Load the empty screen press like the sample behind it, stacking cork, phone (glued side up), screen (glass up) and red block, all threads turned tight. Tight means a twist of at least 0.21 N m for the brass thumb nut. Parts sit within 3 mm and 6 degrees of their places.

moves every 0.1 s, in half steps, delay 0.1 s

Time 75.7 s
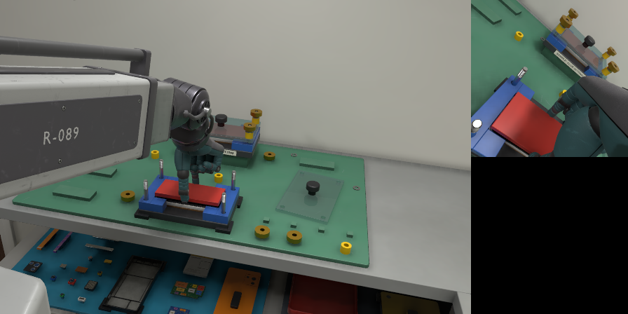C528 R481621443498600493523508597030t514511623i515579623m507533570r492529564l483531557e470562396

R500502497513500498500t502511498
hold
hold
R500502503t501509499i501487499
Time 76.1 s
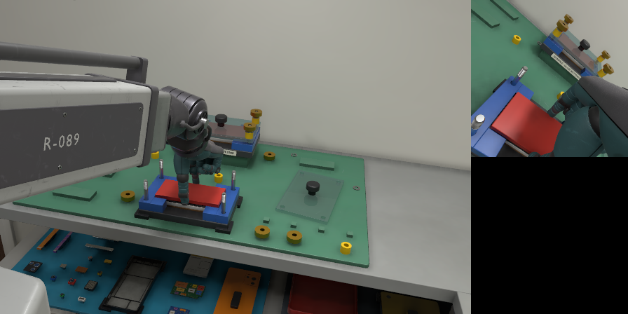C528 R481621442500600500523500597029t515511623i515579623m507533570r492529564l483531557e469563393

Rt500504500i500495500r500500499
Rt499500500i500501500r500500499l500500499
R500500500t500500499r499500500l499500500
Rt501500500i500501500r499500500l500500501
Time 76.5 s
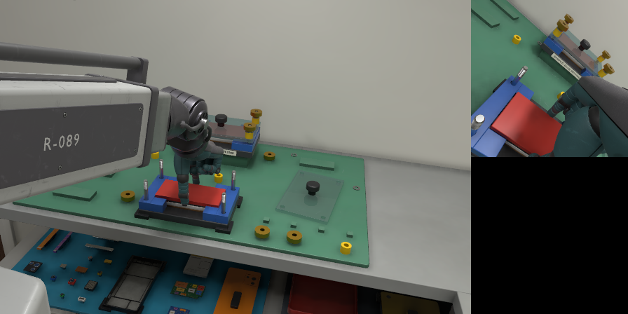C528 R481621443500600500523500597031t514510623i515579623m507533570r492529564l483531556e469563393

Rt501499500r500500501l500500501
Rt500498500i500502500r501500500l501500500
R500498503t500496500i500505500m500500504r500500502l500500502
R500486503i500506500m500501510r500501507l501499506
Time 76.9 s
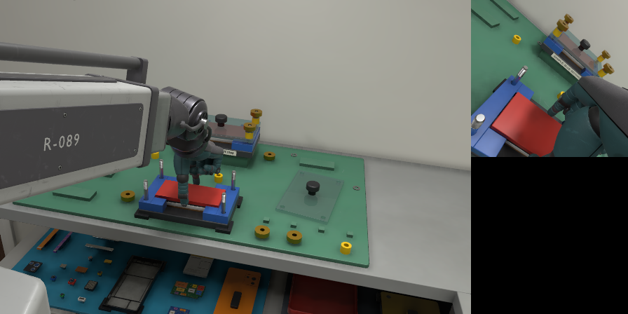C528 R481621442500600500523500597033t515508623i515581623m507533570r492529565l483531557e469563393

R500474500t500499500m500501511r499501506l500499508
R500470500i500503500m500502510l500501506
R500476500m499503507r499501503l500501504
R500486503m499503505r500501503
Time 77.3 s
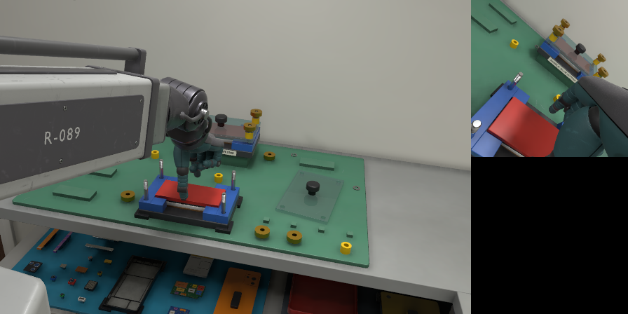C528 R481617442500600500523500597039t515506622i515587622m507534581r492530572l483530563e469560392

Rr500501503l500501502
Rm500501502r500501503l500501502
Rr500501503l500501502
R504502501501498498500i500499500l500501505
